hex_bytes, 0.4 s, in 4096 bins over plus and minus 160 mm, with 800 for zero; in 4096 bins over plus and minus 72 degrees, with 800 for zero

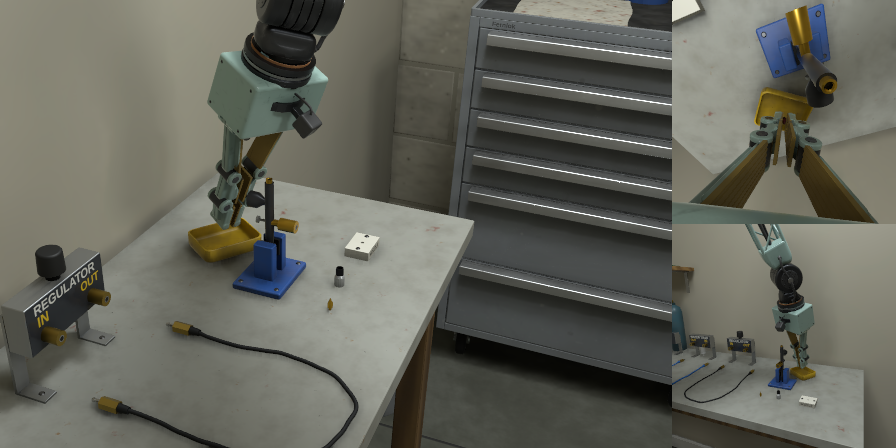R -135 543 1016, -30 94 17, -72 -10 -68, 5. Camera 606, 1 48 88, 100 -3 0

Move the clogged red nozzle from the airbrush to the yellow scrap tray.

80D7FC825800800800FF6
